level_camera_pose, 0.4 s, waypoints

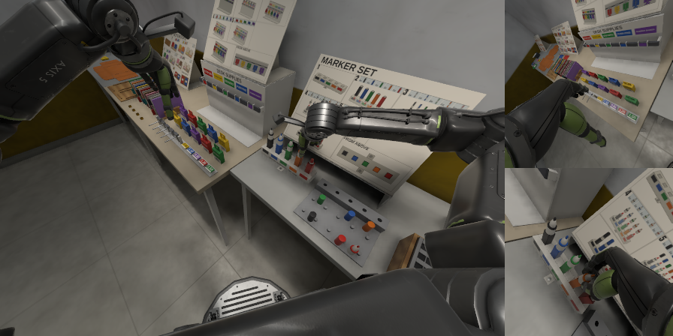R 176 414 439, -1 100 0, 32 0 95, 11, tips 14 33 124, 24 60 125, 6 60 125, -10 43 56, -22 42 51. L -212 223 420, 0 100 0, 21 0 -98, 96, tips 15 12 123, 21 -106 124, 4 -106 125, -13 -107 122, -28 -104 102. Base. Camera 523, 0 75 66, 100 0 0
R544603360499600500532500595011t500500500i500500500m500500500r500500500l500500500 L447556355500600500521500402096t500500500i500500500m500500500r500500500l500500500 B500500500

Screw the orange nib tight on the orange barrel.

R544603360500600500556500583000t505525490i498487495m500488494l501499501
